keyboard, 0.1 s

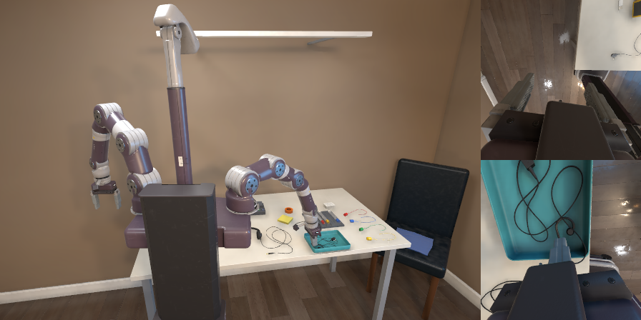R 392 902 1212, 19 98 6, 25 1 -97, 0. L -647 596 1112, 0 100 0, 100 0 -2, 94. Base. Camera 1711, -1 32 95, 100 2 0

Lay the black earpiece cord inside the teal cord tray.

R> d8 w4
